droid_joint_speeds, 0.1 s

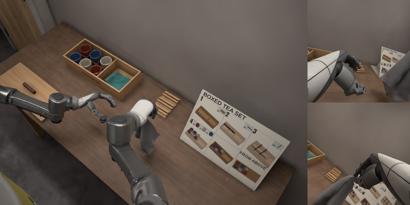R joints 125 69 -121 133 40 -52 105, 633 -137 362, 33 4 -94, 93 15 33, 0, tips 18 46 133, 26 59 136, 6 57 134, -11 53 131. L joints 42 63 -65 123 -4 -33 137, 612 96 178, 21 -81 -55, -98 -15 -15, 55, tips 13 -15 134, 25 -86 136, 6 -86 136, -11 -87 131. Torso joints 698. Base. Camera 224 -554 1300, 41 38 -83, 66 -75 -2

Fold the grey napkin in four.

[-0.02, 0.12, -0.01, -0.07, 0.02, 0.40, -0.39, 0.99, 0.000, 0.000, 0.000, 0.000, 0.000, 0.000, 0.000, 0.000, 0.000, 0.000, 0.000, 0.000, 0.00, 0.00, 0.00, 0.00, 0.00, 0.00, 0.00, 0.47, 0.000, 0.000, 0.000, 0.000, 0.000, 0.000, 0.000, 0.000, 0.000, 0.000, 0.000, 0.000, 0.000, 0.000, 0.000, 0.00]
